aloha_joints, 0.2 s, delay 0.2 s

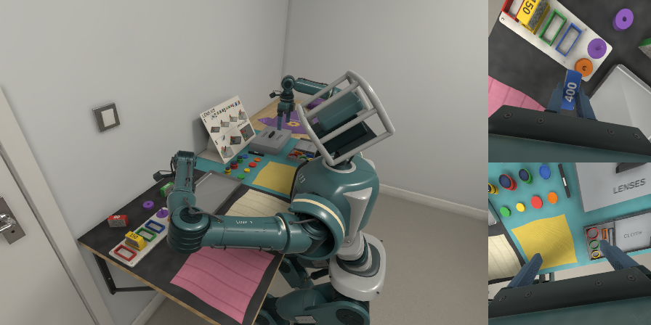R joints -3 119 20 97 121 -100 16, 363 -432 237, 0 0 -100, 0 -100 0, 110. L joints 109 43 -101 97 93 -88 76, 512 219 101, 18 8 -98, 40 -92 -1, 23. Torso joints 251. Base. Camera -15 723 716, 40 -76 -51, -88 -48 2
[1.901, 0.759, -1.768, 1.701, 1.616, -1.530, 1.328, 0.21, -0.050, 2.077, 0.341, 1.700, 2.118, -1.752, 0.281, 1.00, 0.251, 0.000, 0.000, 0.000]

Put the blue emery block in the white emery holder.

[1.870, 0.752, -1.775, 1.454, 1.626, -1.460, 0.821, 0.00, -0.050, 2.079, 0.342, 1.697, 2.120, -1.754, 0.280, 1.00, 0.250, 0.000, 0.000, 0.000]
